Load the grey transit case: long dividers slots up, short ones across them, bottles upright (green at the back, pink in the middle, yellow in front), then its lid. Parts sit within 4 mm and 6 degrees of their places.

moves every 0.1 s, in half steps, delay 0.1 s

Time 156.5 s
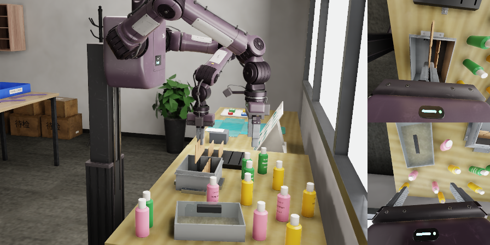C513 R557586554500600500505500600110e490480548 L518618647501600500597499476002e549520706

L473506467
L488504488
hold
hold
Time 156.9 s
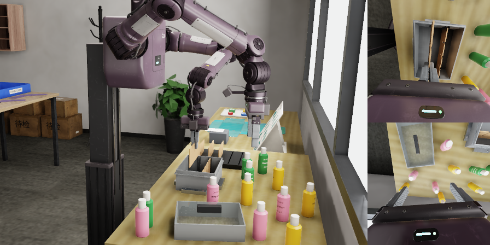C513 R557586554500600500505500600110e490480548 L514619642501600500597499476002e548522701

hold
hold
hold
L500508502
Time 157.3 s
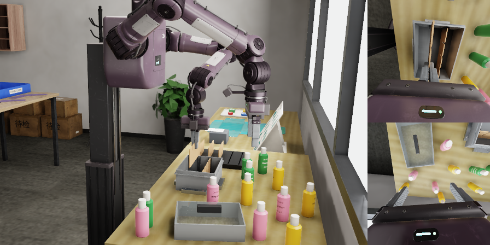C513 R557586554500600500505500600110e490480548 L514619642500600500597499476002e548522701

L499516504502500500500
L499522506
L499528504
L498544502
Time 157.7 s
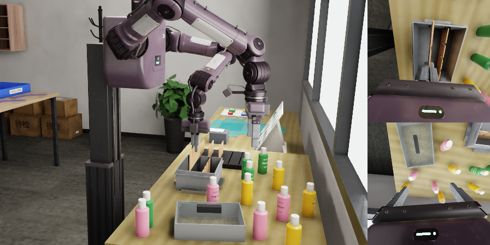C513 R557586554500600500505500600110e490480548 L515624643500600501597500476002e548524700

L498558502
L498562502
L498558502
L499544504e493520495
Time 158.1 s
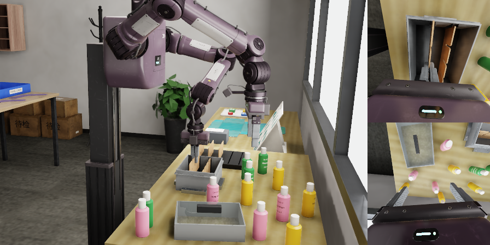C513 R557586554500600500505500600110e490480548 L514638642500600501597500476002e546533699

L499530504498500500528e496510497
L498520502
L498512502
L497506504
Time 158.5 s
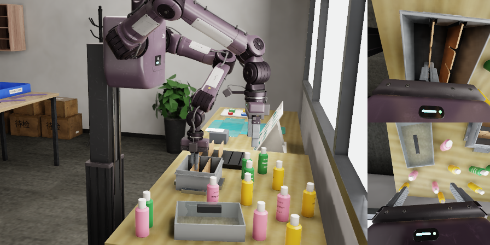C513 R557586554500600500505500600110e490480548 L514642642500600500597500476002e545535698

hold
hold
hold
hold
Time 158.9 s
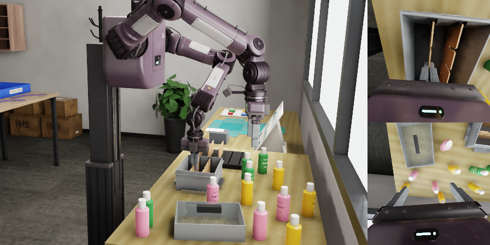C513 R557586554500600500505500600110e490480548 L514643642500600500597500476011e545535698

hold
hold
hold
L500498502
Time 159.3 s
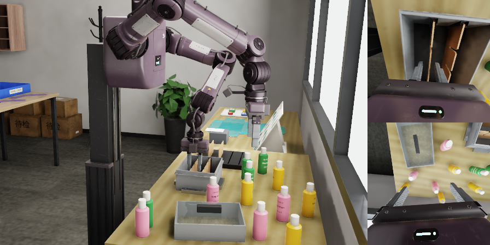C513 R557586554500600500505500600110e490480548 L514643643500600500597500476030e545535698

hold
L502498502
L501498504
hold
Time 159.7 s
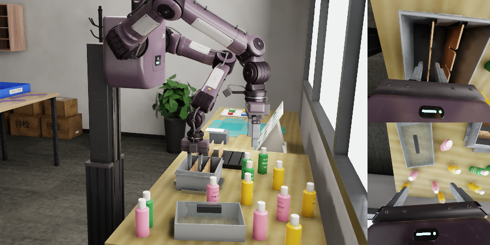C513 R557586554500600500505500600110e490480548 L515643643500600500597500476030e545535698

hold
hold
L498480502
L499458504
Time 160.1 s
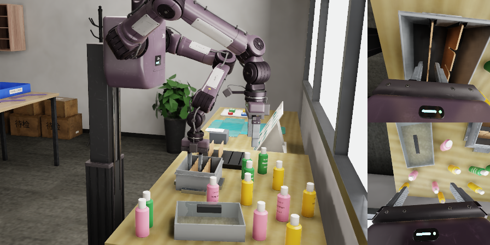C513 R557586554500600500505500600110e490480548 L515643643500600500597500476030e545535698

L507448519
L516450537
L527464566
L539480590e507462590
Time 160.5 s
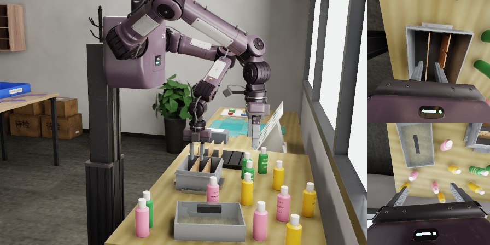C513 R557586554500600500505500600110e490480548 L517632648500600500597500476030e547529704

L543492601e499462601
L543498603
L543500601
L544500599e465484606
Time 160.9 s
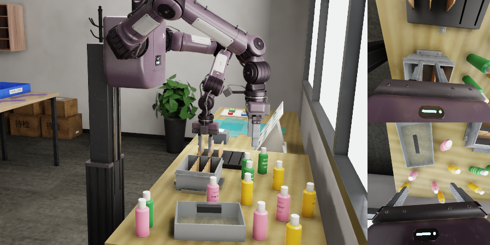C513 R558586554500600500505500600110e490480548 L528631670500600500597500476030e547521727

L543500601e453490605
L543500601e444496602
L543500601e437500591
L543502601
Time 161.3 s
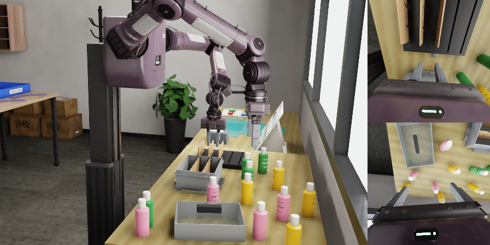C513 R557586554500600500505500600110e490480547 L538631692500600500597500476030e537519751

L544502597
L539504588e449500548
L529506568e462506532
L517508544502498500500
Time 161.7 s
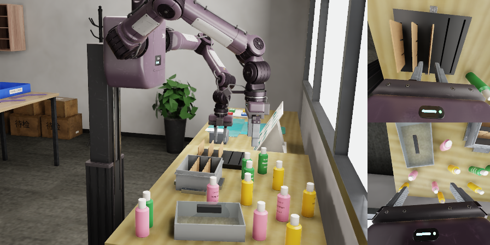C513 R557586554500600500505500600110e490480548 L547632713500600500597500477030e523518767

L507504519
L501500504
hold
hold
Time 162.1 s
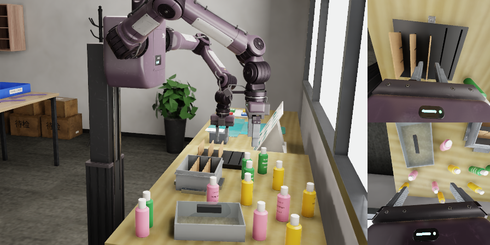C513 R558586554500600500505500600110e490480548 L549633717500600500597500477030e520518769

hold
hold
L496498499
L494498497
hold
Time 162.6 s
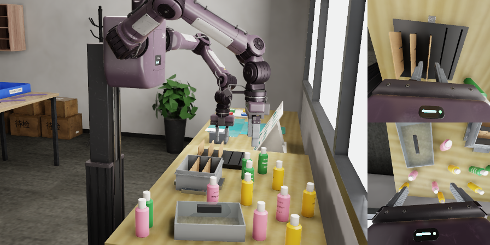C513 R557586554500600500505500600110e490480548 L549633717500600500597500477030e520518769

hold
hold
L498512500500502500500
L498528500
L498534500
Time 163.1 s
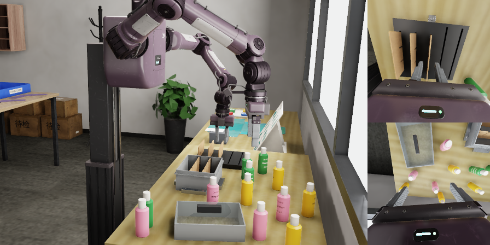C513 R557586554500600500505500600110e490480548 L549635717500600500597500476030e521519768

L498534500500500498470
L498528500
L496518499
L496508499
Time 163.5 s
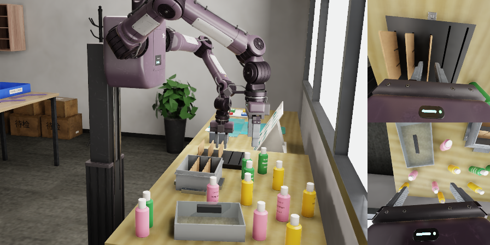C513 R558586554500600500505500600110e490480548 L549641717500600501597500476030e523522766

hold
hold
hold
hold
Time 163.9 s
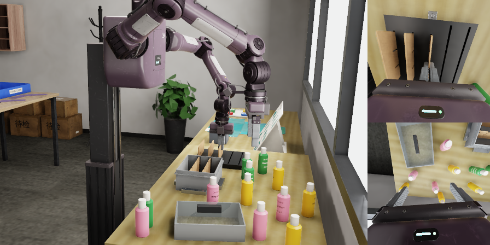C513 R557586554500600500505500600110e490480548 L549643717500600500597500476002e523522766

hold
L498480500
L498458500500502500500
L495440493500514500500
L491430482500528500500
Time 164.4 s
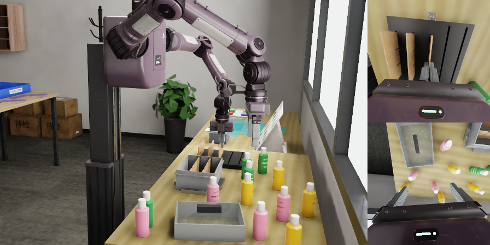C513 R558586554500600500505500600110e490480548 L549638716500600500597500476002e522520767

L485432467500534500500e507476495
L480442450500534500500
L477454437502534500500
L476466431500536502500
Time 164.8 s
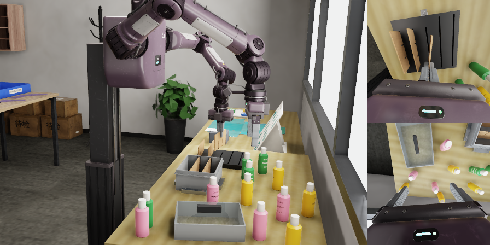C513 R557586554500600500505500600110e490480548 L546624709501600500588499453002e522515768

L472478428500536502500
L470484426500536500500
L471490424500536500500e556498433
L471492424500534500500
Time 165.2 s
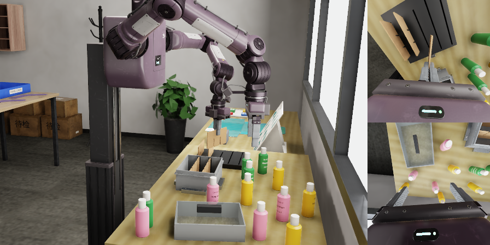C513 R558586554500600500505500600110e490480548 L540618693500600500572500431002e532515758

L473494424500534500500
L473498424500534500500
L471500424498536500500
L470500426498536500500
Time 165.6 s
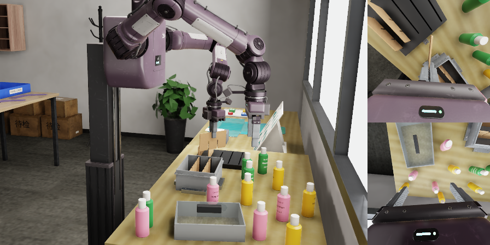C513 R557586554500600500505500600110e490480548 L534617674500600501548500412002e544517737

L472498426500534500500e528500411
L470498426500534500500
L470500426500536500500
L470500426500536500500
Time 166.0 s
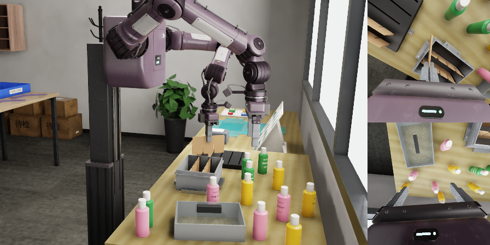C513 R557586554500600500505500600110e490480547 L528617659500600500525500403002e548517722

L472500426498534500500
L472502426498534500500
L472502428500534500500
L473502432500534500500
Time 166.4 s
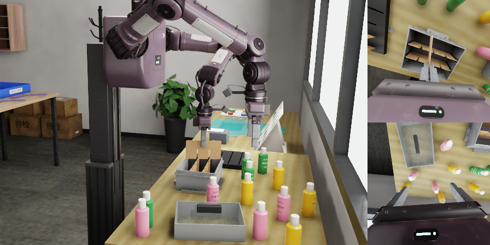C513 R557586554500600500505500600110e490480547 L522618642500600500498500400002e549519703

L479506446498526500500
L486506465498518500500e491496460
L492504486e495498481
Le499500496
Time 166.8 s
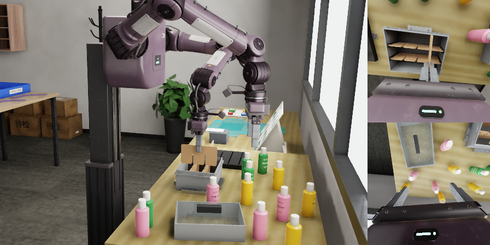C513 R557587554500600500505500600110e490480548 L518619629500600500477500403002e546519689

L499498504500500500500
hold
L498500502
L497506504
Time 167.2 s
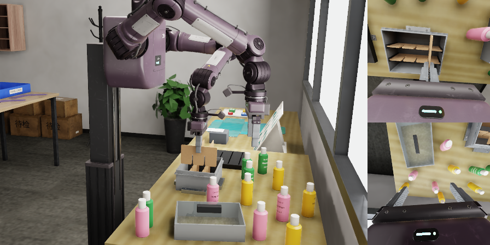C513 R557586554500600500505500600110e490480548 L518620629500600500477500403002e546519689

L499514506
L499522506
L499530506500500500500
L497544504
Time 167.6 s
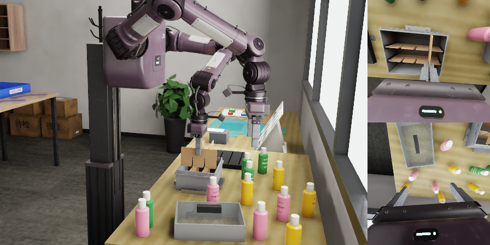C513 R557586554500600500505500600110e490480548 L518623629500600500477500403002e546521689

L498558502
L498564502
L497560504
L499546504
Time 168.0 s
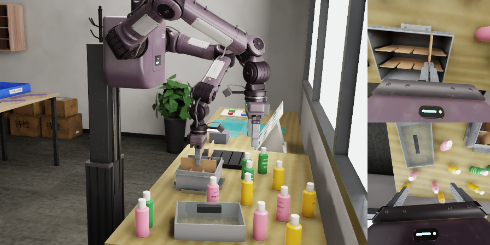C513 R557586554500600500505500600110e490480548 L517636629500600501477501403002e544530686

L499532504500500500528
L500520502
L499514504
hold
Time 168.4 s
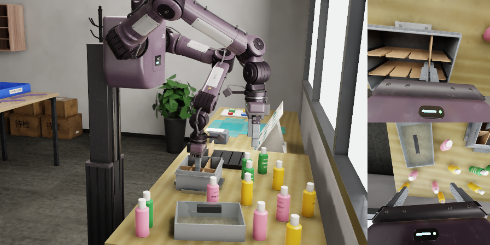C513 R557586554500600500505500600110e490480548 L518642629500600501476501403002e543533686

L498504502500500500500
L498498500
hold
hold
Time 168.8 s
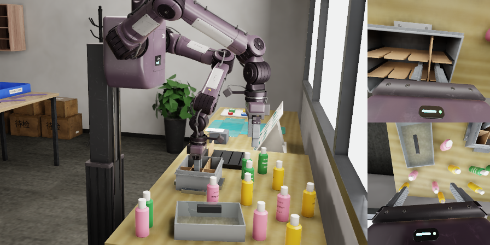C513 R558587554500600500505500600110e490480548 L518644629500600501476501403030e542533686

hold
hold
hold
L501500504
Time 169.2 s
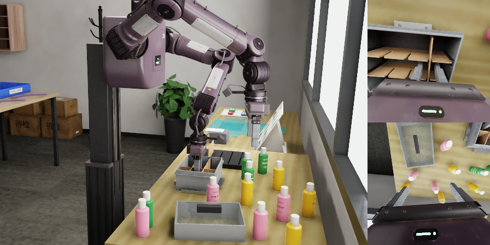C513 R557586554500600500505500600110e490480548 L518643629500600501476501403030e542533686

hold
L499498504
hold
hold
L498480502
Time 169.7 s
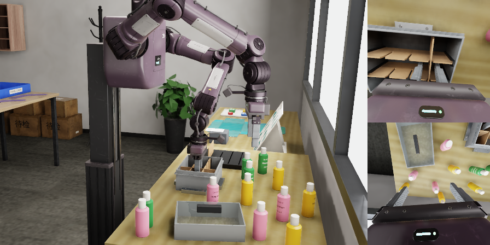C513 R557586554500600500505500600110e490480548 L518643630500600501477501403030e543533686

L497460504500498500500
L500442512500488500500
L504434525500476500500
L508446546500468500500e518470548
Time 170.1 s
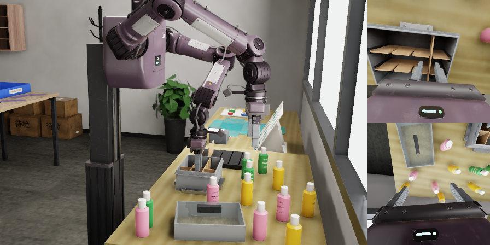C513 R557586554500600500505500600110e490480548 L518635630500600501480501402030e544529688

L511464565500466500500e518474562
L513480575500466500500
L513492579500464500500
L514498580500464500500
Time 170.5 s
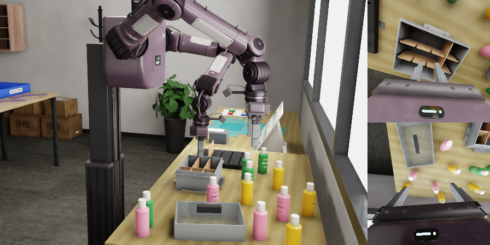C513 R557586554500600500505500600110e490480548 L521627643500600500506500400030e548524702

L515500578500464500500
L513500577500464500500
L513500579500466500500
L514500580500466500500
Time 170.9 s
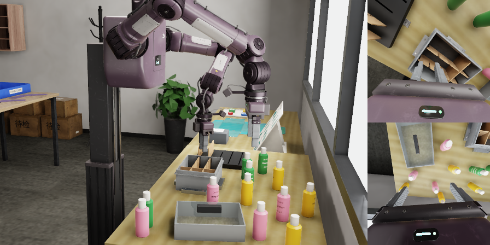C513 R557586554500600500505500600110e490480547 L525627662500600500537500407030e547523727

L515498578500464500500e476486579
L515498578500464500500
L515500578500464500500
L513500577500464500500
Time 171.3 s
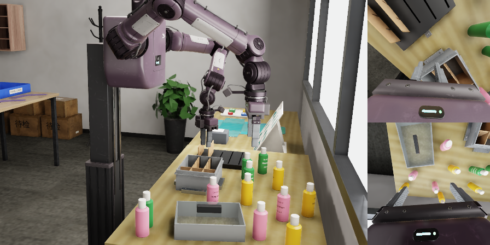C513 R557586554500600500505500600110e490480547 L528626680500600500561500421030e540521746

L513500579500466500500
L515502578500466500500
L515504578502464500500
L515504578502464498500e448488552
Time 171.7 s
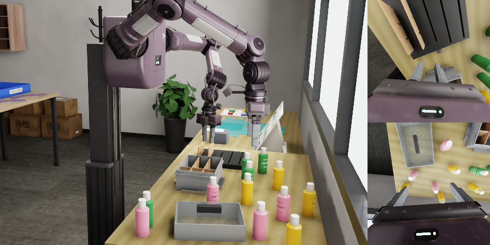C513 R557586554500600500505500600110e490480547 L531627695500600500578500438030e530519759

L513506575500464498500
L514510573500464500500
L512516571500466500500
L509518554500474500500
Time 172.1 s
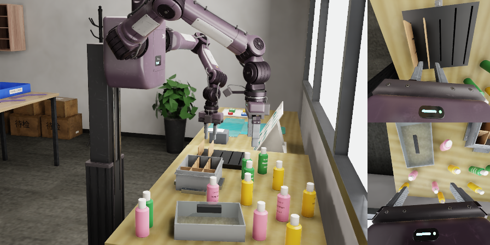C513 R557586554500600500505500600110e490480548 L535629712500600500593500462030e517517771

L504520533500482500500
L502512513
L500502502
hold
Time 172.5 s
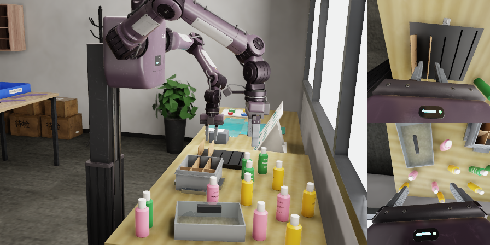C513 R558586554500600500505500600110e490480548 L537633720500600500597500476030e512518775

L496498499500498498500
hold
L498500500500500500500
hold
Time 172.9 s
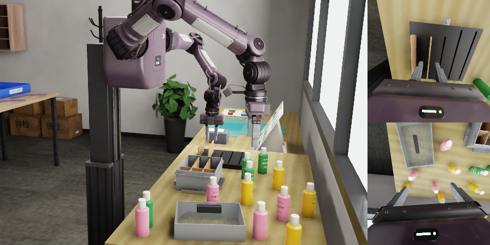C513 R557586554500600500505500600110e490480548 L537632720501600500597499477030e512518775

hold
L497510495
L497524493
L497534495
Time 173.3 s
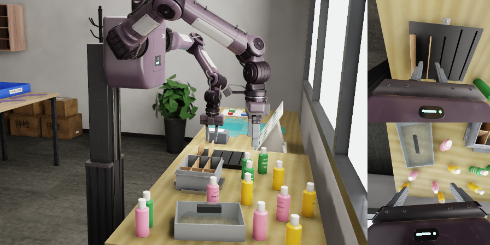C513 R557586554500600500505500600110e490480548 L537634720500600500597500477030e513518774

L498536498502500500470
L498528500
L498520500
hold
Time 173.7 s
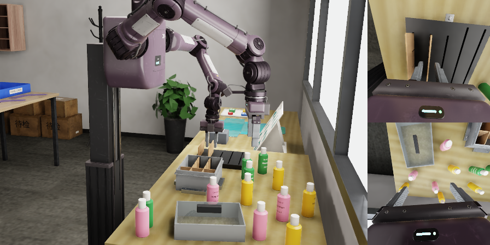C513 R558586554500600500505500600110e490480548 L537642719500600501597500477030e518521771

hold
L496498501
hold
hold
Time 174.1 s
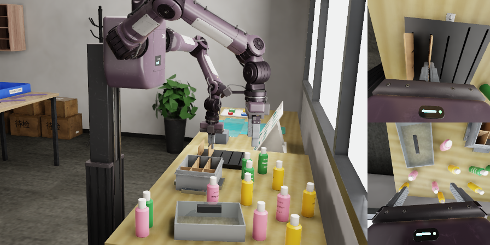C513 R557586554500600500505500600110e490480548 L537642719500600501597500477002e517521771

hold
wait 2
L498500498
hold
hold
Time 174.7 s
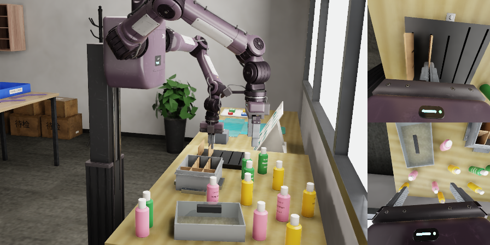C513 R557586554500600500505500600110e490480548 L537642719500600501597500477002e518521771

hold
L498482500
L498460498500502500500
L497444493498514500500
L494436487500528500500
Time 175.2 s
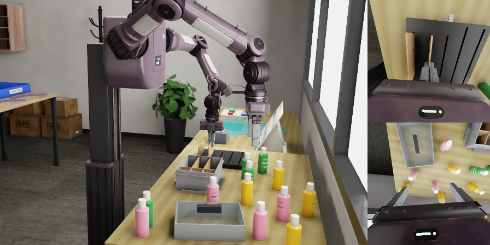C513 R558586554500600500505500600110e490480548 L537638719500600501597500476002e516520772

L490438474500534500500
L491446460500534500500
L489456449502536500500
L488464439500536500500
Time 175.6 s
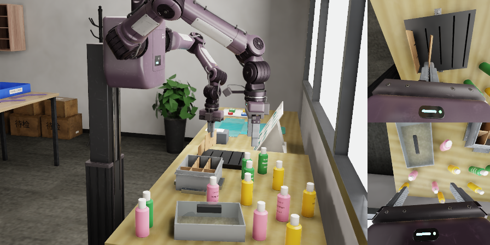C513 R557586554500600500505500600110e490480548 L535625714500600500589500454002e514517773

L485474434500534500500
L483480432500534500500
L483486432500536502500
L483490432500536502500
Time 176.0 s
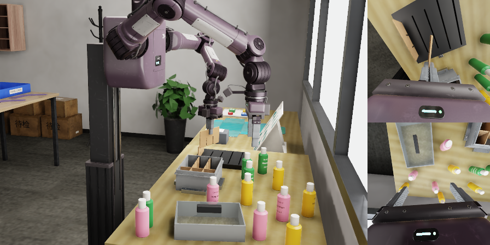C513 R558586554500600500505500600110e490480548 L533619699500600500573500431002e525517765

L483494432500534500500e559500431
L483496432500534500500
L483498432498534500500
L483498432498534500500
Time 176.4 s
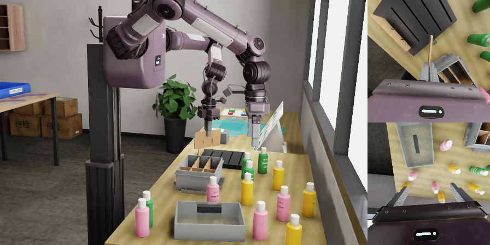C513 R557586554500600500505500600110e490480548 L529618682500600501548501412002e540518746

L485498432500534500500
L483500432500536500500
L483500432498536500500
L483500432498534500500e520500422
